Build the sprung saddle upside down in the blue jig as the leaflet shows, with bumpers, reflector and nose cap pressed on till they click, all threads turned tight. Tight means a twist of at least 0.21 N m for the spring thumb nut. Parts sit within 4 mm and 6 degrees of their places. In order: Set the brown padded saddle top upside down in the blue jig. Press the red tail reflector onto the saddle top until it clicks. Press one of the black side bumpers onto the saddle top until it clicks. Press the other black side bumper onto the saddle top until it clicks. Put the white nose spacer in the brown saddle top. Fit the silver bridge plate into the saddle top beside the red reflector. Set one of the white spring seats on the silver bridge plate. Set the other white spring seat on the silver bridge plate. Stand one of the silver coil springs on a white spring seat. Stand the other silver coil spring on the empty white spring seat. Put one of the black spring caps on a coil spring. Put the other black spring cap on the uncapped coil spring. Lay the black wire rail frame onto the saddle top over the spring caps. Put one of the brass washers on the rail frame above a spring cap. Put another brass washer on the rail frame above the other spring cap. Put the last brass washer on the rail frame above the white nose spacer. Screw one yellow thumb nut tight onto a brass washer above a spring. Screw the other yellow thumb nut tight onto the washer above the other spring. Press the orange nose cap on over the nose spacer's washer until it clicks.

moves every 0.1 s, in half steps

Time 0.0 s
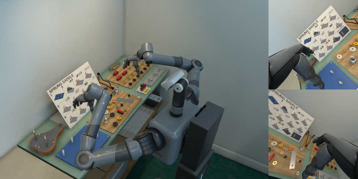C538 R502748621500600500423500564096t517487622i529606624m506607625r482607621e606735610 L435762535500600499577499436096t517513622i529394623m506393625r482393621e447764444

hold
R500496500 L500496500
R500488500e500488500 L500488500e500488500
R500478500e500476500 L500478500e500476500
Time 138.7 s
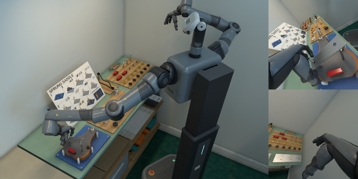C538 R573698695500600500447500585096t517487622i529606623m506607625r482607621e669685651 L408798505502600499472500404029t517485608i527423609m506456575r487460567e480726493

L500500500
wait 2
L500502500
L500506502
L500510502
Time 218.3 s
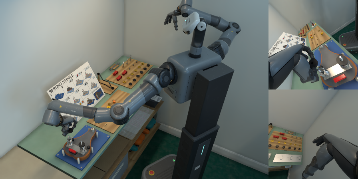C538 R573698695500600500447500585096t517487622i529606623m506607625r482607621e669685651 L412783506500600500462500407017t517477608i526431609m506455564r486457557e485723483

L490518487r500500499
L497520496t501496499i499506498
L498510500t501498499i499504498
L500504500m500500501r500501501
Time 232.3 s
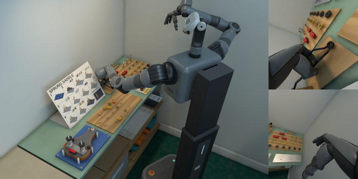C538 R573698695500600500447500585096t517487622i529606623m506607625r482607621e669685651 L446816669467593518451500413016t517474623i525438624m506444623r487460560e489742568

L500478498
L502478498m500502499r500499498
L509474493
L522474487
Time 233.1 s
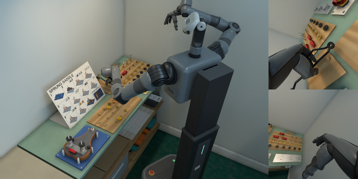C538 R573698695500600500447500585096t517487622i529606623m506607625r482607621e669685651 L460809661467593518451500413016t516474623i525438624m506444623r487458557e487750549

L585498440
L577498431
L556496424500492500500
L533494419500482500500
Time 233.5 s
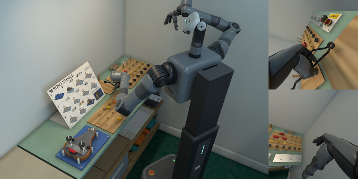C538 R574698695500600500447500585096t517487622i529606623m506607625r482607621e669685651 L476808646466593518454500411016t516474623i525438624m506444623r487458557e492757530

L508490412500472498500e543520417
L489488409500468498500
L475488407498466500500
L465488406498466500500
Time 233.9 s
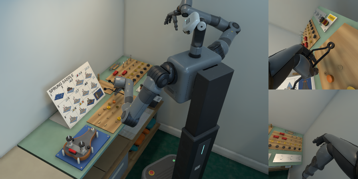C538 R573698695500600500447500585096t517487622i529606623m506607625r482607621e669685651 L475806626464593510475501403016t516474623i525438624m506444623r487458557e501760512

L461488404498466500500
L460488403500466500500
L460488403500466500500
L460488403498466500500
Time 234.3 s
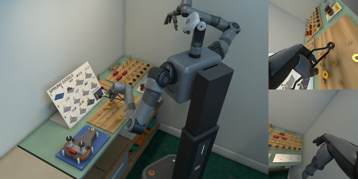C538 R573698695500600500447500585096t517487622i529606623m506607625r482607621e669685651 L466803605463593500501501400016t516474623i525438624m506444623r487458557e510758496

L461486404498466500500
L461486404498466500500
L461488404498466500500e549490461
L461488404498466500500t502492499m500501500r500499500
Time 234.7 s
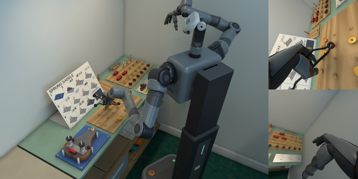C538 R573698695500600500447500585096t517487622i529606623m506607625r482607621e669685651 L458800583465593491526500403016t516474623i525438624m506444623r487458557e520755486

L460486403498466500500
L460486403500466500500
L460488403500466500500
L461488404498466500500
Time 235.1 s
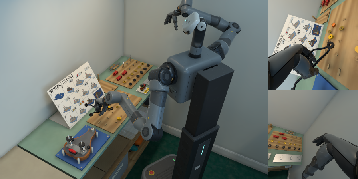C538 R573698695500600500447500585096t517487622i529606623m506607625r482607621e669685651 L449797562469593482550500413016t517474623i525438624m506444623r486457556e529751479

L461486404498466500500
L461486404498466500500
L460486403498466500500
L461486404500468500500
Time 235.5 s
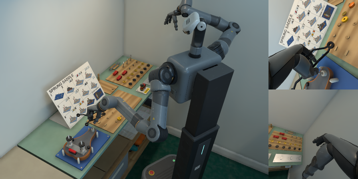C538 R573698695500600500447500585096t517487622i529606623m506607625r482607621e669685651 L440794540475593474570499429016t517474623i525438624m506444623r486457556e535749476

L461486404500468500500t500493499
L461488410498468500500
L467492420498470500500
L473498435498476500500
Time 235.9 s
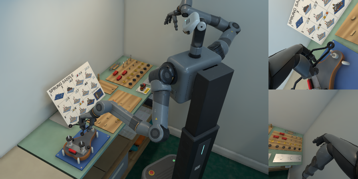C538 R573698695500600500447500585096t517487622i529606623m506607625r482607621e669685651 L432792520482593469585499448016t517474623i525438624m506444623r486457556e537748475

L485510462498486502500
L494520485
L500518498500500500500
L500510500
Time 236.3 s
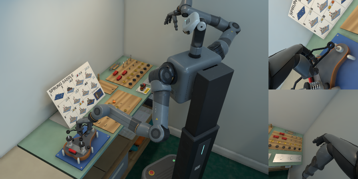C538 R573698695500600500447500585096t517487622i529606623m506607625r482607621e669685651 L430795515484593467588499453016t517474623i525438624m506444623r486457556e537749476

hold
hold
hold
L502504500499498496500
L502508500499498490500
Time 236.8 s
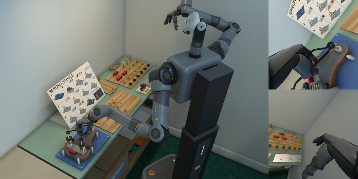C538 R573698695500600500447500585096t517487622i529606623m506607625r482607621e669685651 L430796515485593467588498453016t517474623i525438624m506444623r486457556e537750476

L500508502498498488500
L500508500497498490500
L502506500499498492500
hold
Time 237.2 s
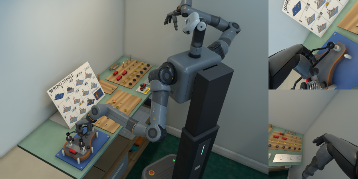C538 R573698695500600500447500585096t517487622i529606623m506607625r482607621e669685651 L431798515493594466589490455016t517474623i525438624m506444623r486457556e533749476

L500498500
hold
hold
L500504500500500498500
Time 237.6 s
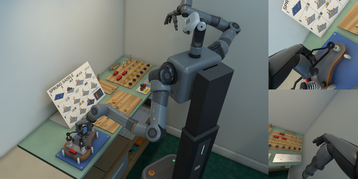C538 R573698695500600500447500585096t517487622i529606623m506607625r482607621e669685651 L431798515493594466589490455016t517474623i525438624m506444623r486457556e533749476

L500506500498498498500
L500506500
L502502500500500500500
L502500500
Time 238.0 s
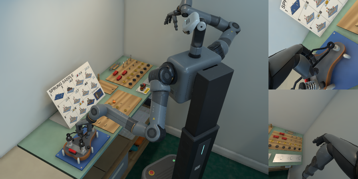C538 R573698695500600500447500585096t517487622i529606623m506607625r482607621e669685651 L431799515494594465589489455016t517474623i525438624m506444623r486457556e533750477

hold
hold
L500502500
L500506500
L500508500502500500500
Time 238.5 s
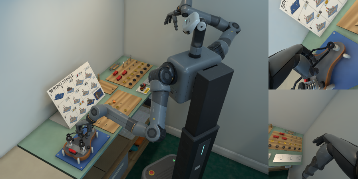C538 R573698695500600500447500585096t517487622i529606623m506607625r482607621e669685651 L431800515494594465589489455016t517474623i525438624m506444623r486457556e533750477

L502506500
hold
hold
L500500500
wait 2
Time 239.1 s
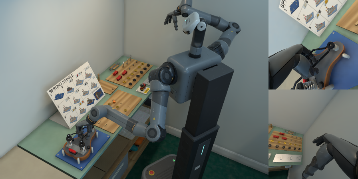C538 R573698695500600500447500585096t517487622i529606623m506607625r482607621e669685651 L431801515494594466589489455016t517474623i525438624m506444623r486457556e533750477

hold
L500508500t500492498m500501500
L500518500
L500520500498502502500
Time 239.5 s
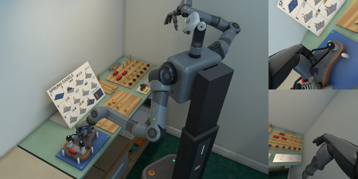C538 R573698695500600500447500585096t517487622i529606623m506607625r482607621e669685651 L431804515494594466589489455016t516473623i525438624m506444624r486457556e533751478

L500516500t501494499i500502500
L500508500500500500500t500498500i500501500m500501500
Lt500501500i500499500m500499500
Lt500502500i500499500
Lt500502500i500498500m500498500
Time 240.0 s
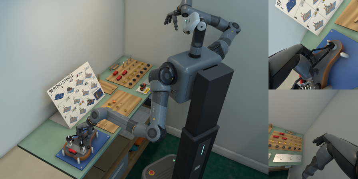C538 R573698695500600500447500585096t517487622i529606623m506607625r482607621e669685651 L431805515493594465589490455020t516476623i525436624m506443624r486457556e533751478

Lt500502500i500498500m500497500
Lt500505500i501494500m500492500r500501502
Lt501512500i501487500m500482500r500501505
Lt501516501i502483501m500479501r500503505
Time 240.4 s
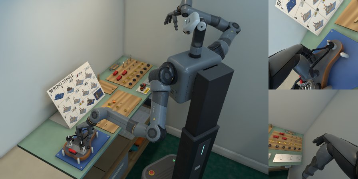C538 R574698695500600500447500585096t517487622i529606623m506607625r482607621e669685651 L431805515493594465589490455038t516483623i526427624m506430624r487459559e533751478

Lt501518501i502481501m500477501r500501507
Lt500511500i501487500r500500506
Lt500504500m500491500r500500507
Lr500500506
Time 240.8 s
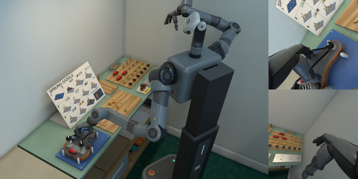C538 R574698695500600500447500585096t517487622i529606623m506607625r482607621e669685651 L431805515493594465589490455068t517496624i527412625m506412625r487460566e534751478

Lr500499506
hold
hold
hold
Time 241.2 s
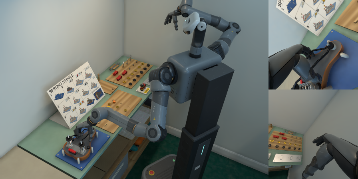C538 R574698695500600500447500585096t517487622i529606623m506607625r482607621e669685651 L431805515492593465589490455068t517496624i527411625m506411625r487460570e534751478

L500486498
L500468498
L498456498r500500497
L500454500
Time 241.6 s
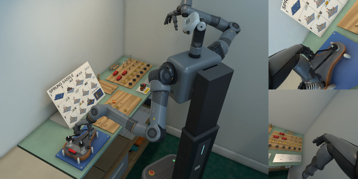C538 R573698695500600500447500585096t517487622i529606623m506607625r482607621e669685651 L431798515493594465589490455068t517496624i527411625m506411625r487459569e533750477

L502456500r500501497
L500462500
L500478500r500500499
hold
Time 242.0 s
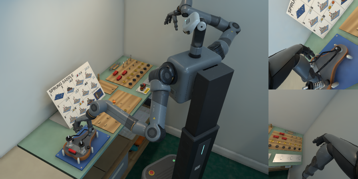C538 R573698695500600500447500585096t517487622i529606623m506607625r482607621e669685651 L431791515493594465589490455068t517496624i527411625m506411625r487460567e532748475

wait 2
Li500499500m500501500
Lt500504500i501495501m500513497
Lt500510500i501489501m500534481
Lt500515499i501487500m500541463
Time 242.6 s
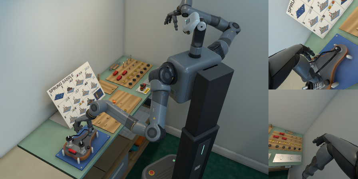C538 R573698695500600500447500585096t517487622i529606623m506607625r482607621e669685651 L431791515493594465589490455067t517500624i528405626m506426620r487460567e532748475

Lt500513498i501489498m500531459
hold
hold
Lm500501494
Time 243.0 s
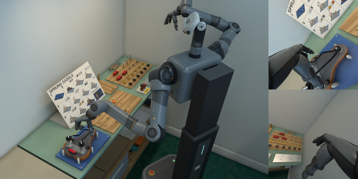C538 R573698695500600500447500585096t517487622i529606623m506607625r482607621e669685651 L431791515493594465589490455070t517512622i529395624m506456580r487460567e532748475

Lm500500495
hold
hold
L506488511502502500500t500491502i500503501
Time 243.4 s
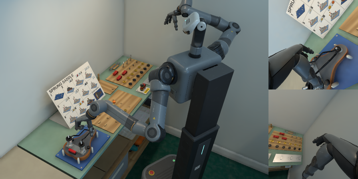C538 R573698695500600500447500585096t517487622i529606623m506607625r482607621e669685651 L431791515493594465589490455070t517512622i529394624m506456575r487460567e532748475

L511478525504506499500t500485502i499509502
L522490543504512497500t500483497i499511501
L531510562506516497500t500488494i499512500
L537520576510518497500t500489488i499510496
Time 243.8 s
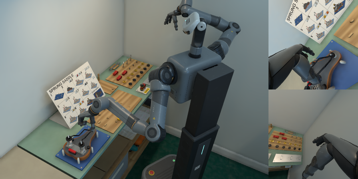C538 R574698695500600500447500585096t517487622i529606623m506607625r482607621e669685651 L435790524492595469585490448047t517495621i528406625m506456575r487460567e532748475

L542522585512520496500t500488487i499511490
L545522589511522494500t500489490i499512485
L545522589509524495500t500490494i499511487
L542524587510522497500t500498498i499510493
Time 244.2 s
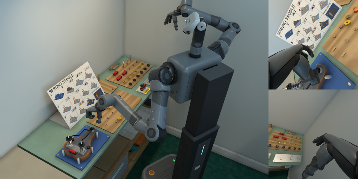C538 R574698695500600500447500585096t517487622i529606623m506607625r482607621e669685651 L445795543491597478574492434026t517482608i527422611m506456575r487460567e533751478

L542524587512522496500t501497499i500503498
L542524587511522494500t500498500i499504500
L542524587509522493500i500501500m500500499r500500499
L542524587509522493500t500501500i500502500m500500499r500501500
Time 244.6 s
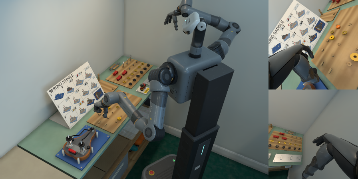C538 R574698695500600500447500585096t517487622i529606623m506607625r482607621e669685651 L454800563491599487562495422020t517479607i526428609m506456575r487459567e531755483

L542522587509522493500t500501500i500501500
L543522589509522491500t501498500i500504499m500500499r500500499
L543524589509522491500t501500500i500501500m500500501r500499500
L542524587509522491500t500499500m500500501
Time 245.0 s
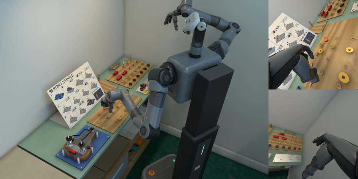C538 R573698695500600500447500585096t517487622i529606623m506607625r482607621e669685651 L464805583496600494548496412018t518478608i526430609m506456574r487460566e526759490

L540522583509522493500r500500501
L534520574507520493500
L529520563507516495500
L520522540506510497500
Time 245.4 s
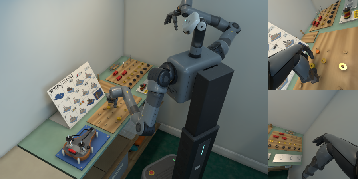C538 R573698695500600500447500585096t517487622i529606623m506607625r482607621e669685651 L472810600500600499534499406019t517478608i526429609m506456575r487460567e521763499

L511524519
L503518506
L500510502
hold
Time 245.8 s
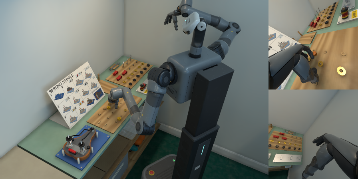C538 R574698695500600500447500585096t517487622i529606623m506607625r482607621e669685651 L473814602501600500532500405019t517478607i526429609m506456575r487460567e521764500

hold
hold
L510510503500500498500
L517520506
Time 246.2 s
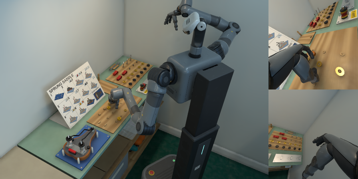C538 R573698695500600500447500585096t517487622i529606623m506607625r482607621e669685651 L475816603502600500532500405019t517478607i526429609m506456575r487460567e521764501

L517522506
L513522504
L506520501
L500516502
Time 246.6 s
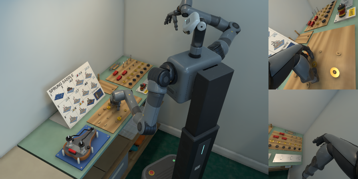C538 R574698695500600500447500585096t517487622i529606623m506607625r482607621e669685651 L477820604502600500533500405019t517478607i526429609m506456575r487460567e523765502

L500510500
hold
L500500500
Lt500497500i500503500
Lt500495500i500505500
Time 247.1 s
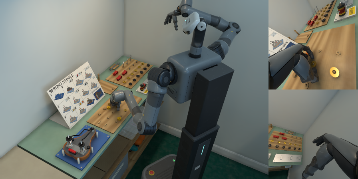C538 R574698695500600500447500585096t517487622i529606623m506607625r482607621e669685651 L477821604502600500533500405017t517477608i526431609m506456575r487460567e523765502

hold
Li500505500
Lt500498500i500505500
Li500505500
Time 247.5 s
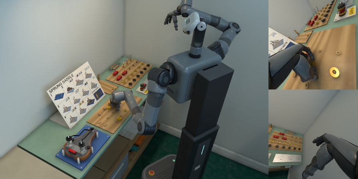C538 R573698695500600500447500585096t517487622i529606623m506607625r482607621e669685651 L477821604502600500533500405009t517473608i525437609m506456575r487460567e523765502

Lt500498500i500505500
Lt500497500i500505500
Lt500500499i500501499
Lt500498499i500502498m500500498r500500498
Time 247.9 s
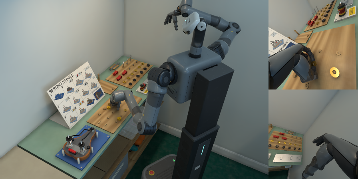C538 R574698695500600500447500585096t517487622i529606623m506607625r482607621e669685651 L477821604502600500533500405008t517472608i525440609m506456575r487460567e523765502

Lt501496498i500504497m500500497r500500497
Lt501495498
Lt501495499i500505499m500500497r500500497
Lt500497499i500503499m500500497r500500497
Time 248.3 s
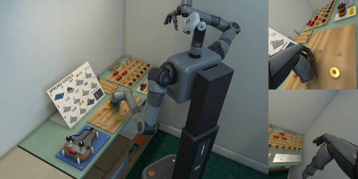C538 R574698695500600500447500585096t517487622i529606623m506607625r482607621e669685651 L477821604502600500533500405006t517471607i525440608m506456571r487460563e523765502

Lm500500497
Lm500500497r500499497
hold
hold
L500494500
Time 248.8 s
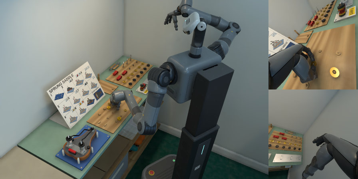C538 R574698695500600500447500585096t517487622i529606623m506607625r482607621e669685651 L477821604502600500533500405006t517470607i525440608m506456568r487459560e523765502

L500486500
L500478498
L497476494500502500500
L492472483500504500500
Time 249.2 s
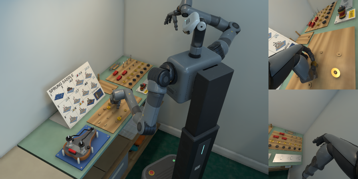C538 R574698695500600500447500585096t517487622i529606623m506607625r482607621e669685651 L477817603502600500532500405005t517470607i525440608m506456568r487459560e523764501

L485470466500508500500
L478472444500512500500
L470476427500516500500
L464476416500518498500
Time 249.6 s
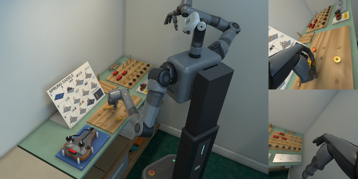C538 R574698695500600500447500585096t517487622i529606623m506607625r482607621e669685651 L472811592501600500524500403005t517470607i525440608m506456568r487459560e518757490

L463474410500520498500
L461472408500520500500
L461472410500520500500e486438445
L463472410500520498500e492444455
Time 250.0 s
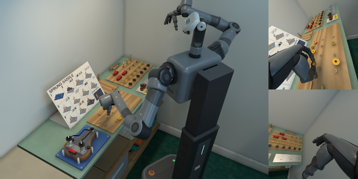C538 R573698695500600500447500585096t517487622i529606623m506607625r482607621e669685651 L464805572501600500509500400006t517470607i525440608m506456568r487459560e514744476

L463472410500520498500
L461474410500520498500
L461474408498520500500
L461474408498520500500
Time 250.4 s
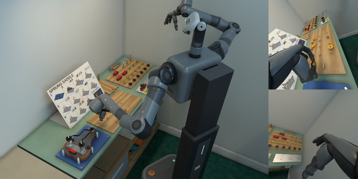C538 R573698695500600500447500585096t517487622i529606623m506607625r482607621e669685651 L455799552501600500493500400006t517470607i525440608m506456568r487459560e513733469

L461474408500520498500
L463474410500520498500
L463474410498520498500
L461474408498520498500
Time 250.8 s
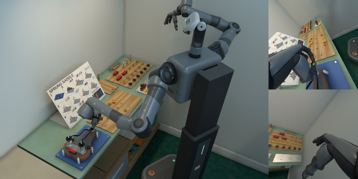C538 R574698695500600500447500585096t517487622i529606623m506607625r482607621e669685651 L447793532501600500478500402006t517470607i525440608m506456568r487459560e513728466

L461474408498520498500
L461474406498520500500
L461474408498518500500
L464476412498518498500
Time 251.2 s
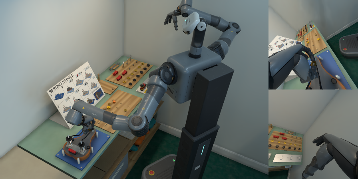C538 R573698695500600500447500585096t517487622i529606623m506607625r482607621e669685651 L439787512501600500464500407006t517470607i525440609m506456568r487459560e509724466

L464476414498518498500
L470484425498516498500
L475494439498514500500
L485510464498508500500
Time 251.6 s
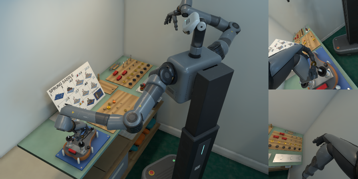C538 R573698695500600500447500585096t517487622i529606623m506607625r482607621e669685651 L432783496501600500452500412006t517470607i525440608m506456568r487459560e502722469

L494520485
L499518496
L500510498
hold
